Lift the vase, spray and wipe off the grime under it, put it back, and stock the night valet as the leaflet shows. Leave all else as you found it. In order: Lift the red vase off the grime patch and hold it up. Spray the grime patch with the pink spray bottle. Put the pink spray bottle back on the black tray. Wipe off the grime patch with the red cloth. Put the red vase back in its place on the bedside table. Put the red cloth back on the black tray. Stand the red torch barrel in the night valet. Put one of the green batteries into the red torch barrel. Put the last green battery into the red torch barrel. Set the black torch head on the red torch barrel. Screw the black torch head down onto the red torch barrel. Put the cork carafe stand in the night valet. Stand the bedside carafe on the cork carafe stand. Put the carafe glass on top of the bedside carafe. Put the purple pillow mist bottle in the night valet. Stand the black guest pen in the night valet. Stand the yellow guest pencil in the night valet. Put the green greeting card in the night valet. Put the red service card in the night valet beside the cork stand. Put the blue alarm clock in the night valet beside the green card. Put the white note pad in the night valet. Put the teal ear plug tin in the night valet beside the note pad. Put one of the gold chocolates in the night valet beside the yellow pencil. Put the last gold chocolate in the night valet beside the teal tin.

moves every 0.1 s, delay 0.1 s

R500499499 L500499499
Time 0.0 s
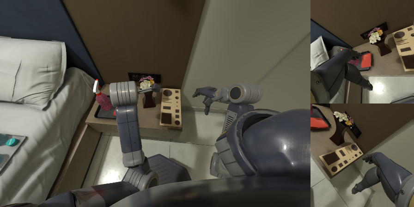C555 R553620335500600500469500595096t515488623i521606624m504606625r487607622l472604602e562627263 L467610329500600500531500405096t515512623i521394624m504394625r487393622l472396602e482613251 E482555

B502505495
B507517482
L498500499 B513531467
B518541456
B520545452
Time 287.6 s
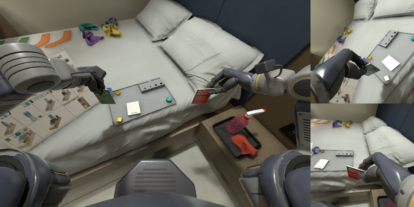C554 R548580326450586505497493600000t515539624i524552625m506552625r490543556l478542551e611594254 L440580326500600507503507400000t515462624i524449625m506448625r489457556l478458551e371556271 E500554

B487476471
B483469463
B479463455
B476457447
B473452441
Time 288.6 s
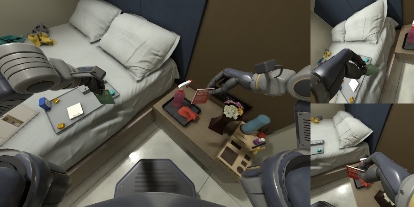C554 R548580326450586505497493600000t515539624i524552625m506552625r490543556l478542551e610594254 L440580326500600507503507400000t515462624i524449626m505448625r489457556l478458551e370556270 E500554

B466444429
B468445432
B470448436
B473453442
B476458448
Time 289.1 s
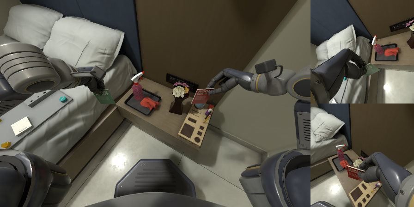C554 R548581326449586505497493600000t515539624i524552625m506552625r490543556l478542551e610594254 L440580326500600507503507400000t515462624i524449626m506448625r489457556l478458551e370556271 E500554

B480464455
R499499500 B483470463
B488477472
B492485482
B496493492
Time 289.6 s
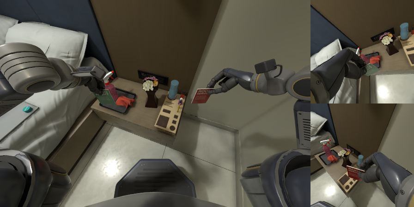C554 R548580326449586505497493600000t515539624i524552625m506552625r490543556l478542551e610594255 L440580326500600507503507400000t515462624i524449626m506448625r489457556l478458551e370556271 E500554

hold
hold
hold
L501499499
hold
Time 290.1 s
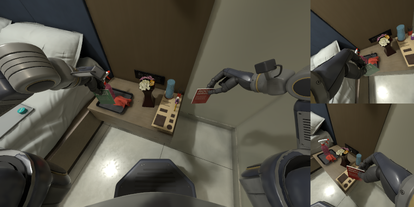C554 R548580326450586505497493600000t515539624i524552625m506552625r490543556l478542551e611594254 L440580326500600507503507400000t515462624i524449626m506448625r489457556l478458551e370556271 E500554

hold
hold
R514499497 L518504511500502501500
R527499495 L536508523500505502500
R521500497 L543509528500506502500
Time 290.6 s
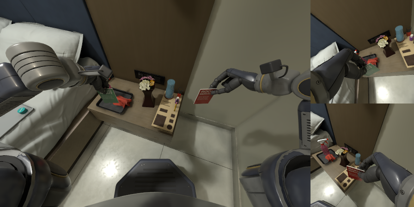C554 R552580326450586505497493600000t515539624i524552625m506552625r490543556l478542551e611594253 L446582330499600507501507400000t515462624i524449626m506448625r489457556l478458551e372555275 E500554

L543509527501505502500e530492546
L542509526501505502500e531492541
L541509527501506501500t501486495m500505498e532495535
L541509527501506501500
L541509527501506502500
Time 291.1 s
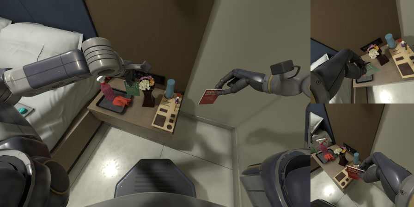C554 R556580325450586505497493600000t515539624i524552625m506552625r490543556l478542551e610595250 L469587345496600507490507401000t515462624i524449625m506448625r489457556l478458551e389550300 E500554

L542510527501506502500
L542510526501505501500e537501523
L541509526501505501500e539500520
L541508527501506501500e538502517
L541509527501506501500
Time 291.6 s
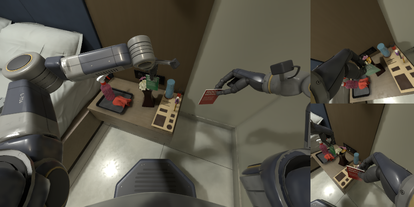C554 R555580325450586505497493600000t515539624i524552625m506552625r490543556l478542551e610595250 L493592360493599508479507403000t515462624i524449625m506447625r489457556l478458551e410551314 E500554

L541510527501506502500
L540512527501506502500
L536516524501505501500e539508507
L523523516501503500500t502486495m499507496e524510503
L510529507e511514501
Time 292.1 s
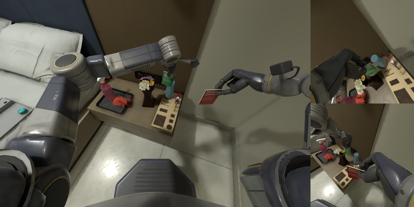C554 R555581325450586505497493600000t515539624i524552625m506552625r490543556l478542551e609596250 L514601374491599510469506405000t515462624i524449625m506448625r489457556l478458551e433554320 E500554

L502533502
R499499499 L499533500m500506497
L498533500
L499533500e500515498
L500533499
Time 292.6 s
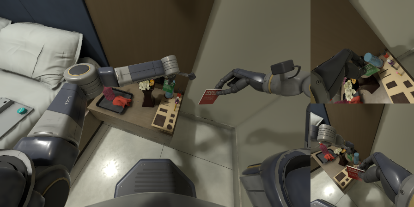C554 R555580325450586505497493600000t515539624i524552625m506552625r490543556l478542551e610595250 L515619375491599510468507405000t515462624i524449625m506448625r489457556l478458551e436563320 E500554

L499533499
L499534499
L499533499
L499533499e505514497
L500533499
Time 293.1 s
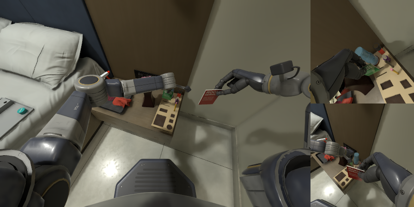C554 R555580325450586505497493600000t515539624i524552625m506552625r490543556l478542551e610595250 L515638375491599510468507405000t515462624i524449625m506448625r489457556l478458551e438573318 E500554

L500532500
L499530500
L499520499
L499508499
hold
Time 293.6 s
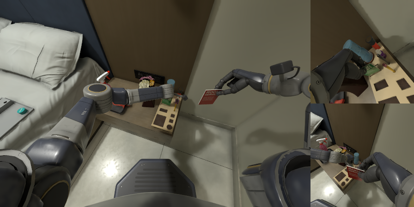C554 R555580325450586505497493600000t515539624i524552625m506552625r490543556l478542551e610595250 L515653375491599510468507405000t515462624i524449625m506448625r489457556l478458551e441581316 E500554

hold
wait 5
R498499500 L498499500
hold
hold
hold
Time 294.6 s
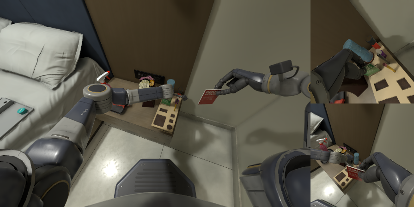C554 R555580325450586505497493600000t515539624i524552625m506552625r490543556l478542551e610595250 L515653376491599510468507405000t515462624i524449625m506448625r489457556l478458551e441581316 E500554

L500502499
L500505499501499501500
L499505499
L499504499
L501502499
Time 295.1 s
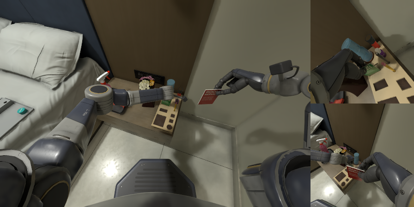C554 R555580325450586505497493600000t515539624i524552625m506552625r490543556l478542551e610595250 L515655375490599511469507405000t515462624i524449625m506448625r489457556l478458551e442582316 E500554

L503501498
L500500499499500498500e499498501
L496501501498500495500t503486495
L493502502498500493500
L492502502498500493500
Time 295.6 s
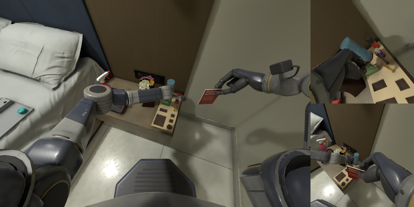C554 R555580325450586505497493600000t515539624i524552625m506552625r490543556l478542551e610595250 L515656376495599509469507405000t515462624i524449625m506448625r489457556l478458551e441582316 E500554

hold
R499500499 L498500500
hold
hold
L499504499
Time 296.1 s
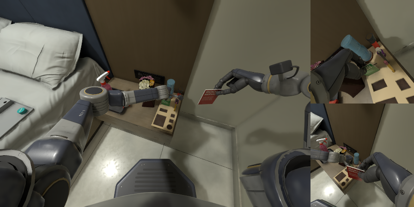C554 R555580325450586505497493600000t515539624i524552625m506552625r490543556l478542551e610595250 L513657376499600508470507405000t515462624i524449625m506448625r489457556l478458551e437583315 E500554

L499509499
L499512499
L499511499
L500508500
L500504500t502489496i499505498m500504498
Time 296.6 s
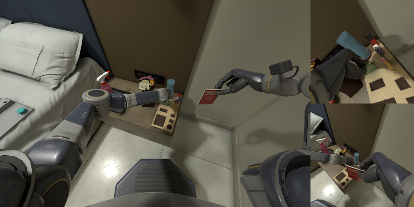C554 R555580325450586505497493600000t515539624i524552625m506552625r490543556l478542551e610595250 L513662376499600508470507405000t515462624i524449625m506448625r489457556l478458551e438586314 E500554

Lt501496499i500502499m500501499
Lt500501500i500499500m500499500
Lt500502500i500498500m500498500
Lt500503500i500497500m500497500
Lt500504500i500496500m500496500
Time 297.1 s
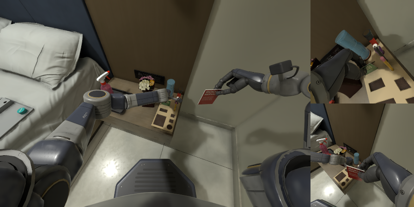C554 R555580325450586505497493600000t515539624i524552625m506552625r490543556l478542551e610595250 L513663376499600508470507405002t515464624i524447626m506446625r489457556l478458551e439587314 E500554

Lt500504500i499493500m500495500r500502503l501502502
Lt500502500m500496500r501503504l500501503
Lr500501505l500501504
Lr500500503l500501503
L499496499r500500502l501502504
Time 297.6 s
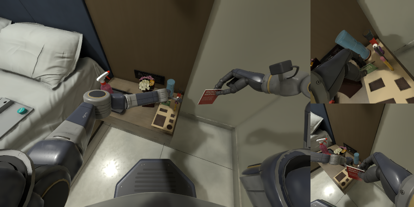C554 R555580325450586505497493600000t515539624i524552625m506552625r490543556l478542551e610595250 L513663376499600508470507405012t515467624i523440626m506440625r490459561l478459554e439587314 E500554

L499477499r500500502e494488505
L499457500r500500502l501501503e489478508
L500449500r500500502e489475508
L500448499r500500502e491475507
L500448499499500500500r500500502l500500501e492474506
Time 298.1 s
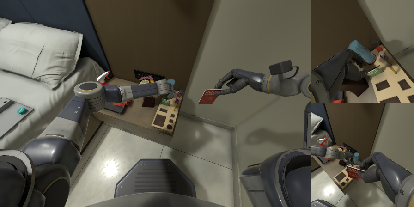C554 R555580325449586505497493600000t515539624i524552625m506552625r490543556l478542551e610595250 L513645376500600508470507405012t515467624i523440626m506440625r490459564l479461559e435579317 E500554

R498501502 L497450498r500500502e492475505
R489512515500503499500 L488455491e481480501
R480524529500506498500t503514495r500500499 L477462484499499500500e472483498
R476529535500507498500 L468470479499498500500e465486494
R476530535500508498500 L463475476499498500500e463488491
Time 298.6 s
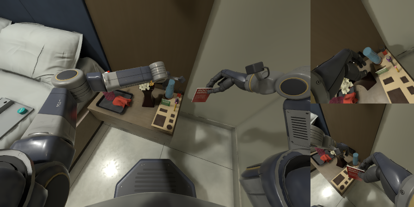C554 R550588334451587507502493600000t515539624i524552625m506552625r490543556l478542551e608597254 L506620371500600507471506405012t515467624i523440626m506440625r490459566l479461559e425566318 E500554

R476530535500508498500 L462477474498498500500e462488488
R476531536501508498500 L462477474498498500500e462490485
R476530536501508497500 L461477474498498500500e462490482
R476530536500508498500 L461478474498498500500e464488480
R476530536500508498500 L462477474499498500500e464487477
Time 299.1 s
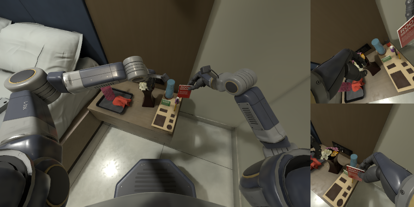C554 R537605354456589513516493598000t515539624i524552625m506552625r490543556l478542551e601601268 L485607357500600505474504403012t515467624i523440626m506440625r490459566l479461559e404560311 E500554

R477530536501507498500 L462477474499498500500
R477530536501507498500 L462477474498497500500
R477531536501508498500e475501527 L462477474
R477532534501508498500e474500526 L462477474498498500500
R479533530500507498500e474502522 L462477474498498500500
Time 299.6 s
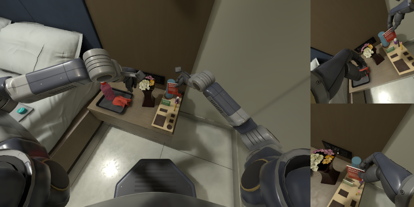C554 R525622375462590519529493595000t515539624i524552625m506552625r490543556l478542551e590603284 L464595343499600503478503402012t515467624i523440626m506440625r490459566l479461559e385554295 E500554

R487534520500505499500e480506511 L462477474498498499500
R494534509e488510499 L463476474499498499500
R498535503e492512493 L463476474499498500500
R500535501e493512491 L465478476498498500500
R501535499e494511491 L479487486
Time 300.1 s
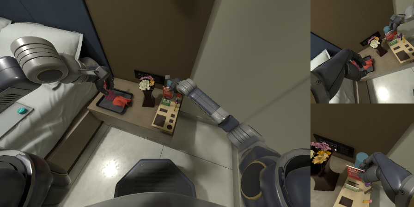C554 R520642383464591520535493594000t515539624i524552625m506552625r490543556l478542551e581607288 L444582328500600501482501402012t515467624i523440626m506440625r490459566l479461559e371552272 E500554

R500532499e494509493 L494495496
R501521500 L500499500
R500508499
R501501499
Rt501514495
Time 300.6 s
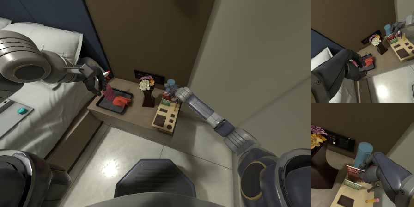C554 R520654382464591521535493594000t515539624i524552625m506552625r490543556l478542551e579611285 L440580326500600500483500402012t515467624i523440626m506440625r490459566l479461559e369552265 E500554

hold
R500499500
hold
hold
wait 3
R501499499
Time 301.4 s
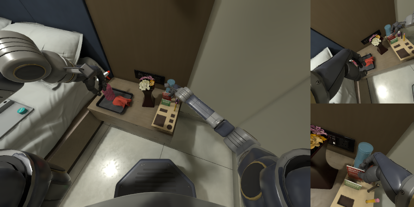C554 R520654382464591521535493593000t515539624i524552625m506552625r490543556l478542551e579611285 L440580326500600500483500401012t515467624i523440626m506440625r490459566l479461559e369552265 E500554

hold
hold
hold
R501503499501500500500
R501505499
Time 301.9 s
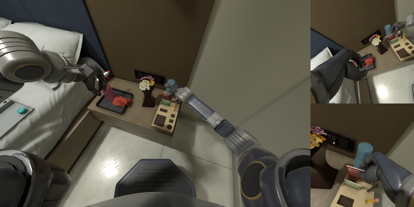C554 R520654382464591521535492593000t515539624i524552625m506552625r490543556l478542551e579611285 L440580326500600500483500401012t515467624i523440626m506440625r490459566l479461559e369552265 E500554

R500505499
R499504499
R498502500
R498500500
R501500500501500502500
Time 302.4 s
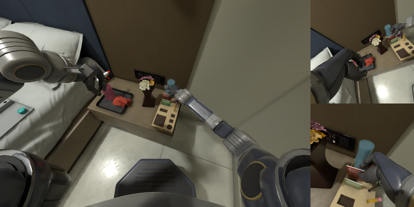C554 R520656382464591521535492593000t515539624i524552625m506552625r490543556l478542551e578612284 L440580326500600500483500401012t515467624i523440626m506440625r490459566l479461559e369552265 E500554

R504502499502500504500
R507504497502500506500
R507505496502500507500
R505503498502500505500
hold
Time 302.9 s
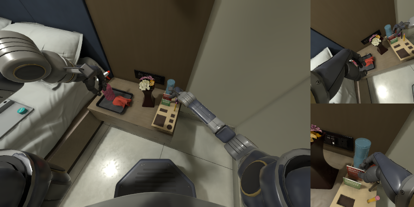C554 R522658382456586524535492593000t515539624i524552625m506552625r490543556l478542551e579615279 L440580326500600500483500401012t515467624i523440626m506440625r490459566l479461559e369552265 E500554

hold
hold
R501505499
R501511499
R500510500
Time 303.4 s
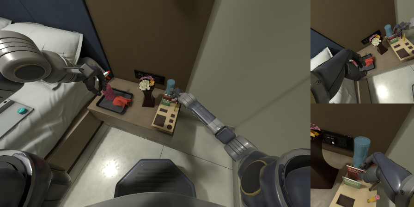C554 R522660382455586524535492593000t515539624i524552625m506552625r490543556l478542551e579615278 L440580326500600500483500401012t515467624i523440626m506440625r490459566l479461559e369552265 E500554

R500505500t501511497i498494498m500495498
Rt500504499i499498499m500498499
R500500499t500499500i500501500m500501500
Rt500498500i500502500m500502500
Rt500497500i500503500m500503500
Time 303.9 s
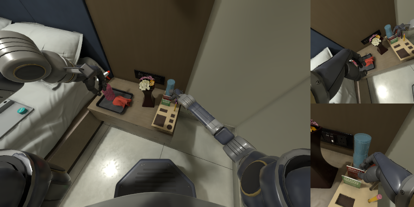C554 R522662382455586525535492593001t515537624i524553625m506553626r490543556l478542551e578616278 L440580326500600500483500401012t515467624i523440626m506440625r490459566l479461559e369552265 E500554

Rt500496500i500504500m500504500
Rt500496500i500506500m500506500r500498504l500498504
Rt500498500r500499504l500499503
Rr500498507l501498506
hold
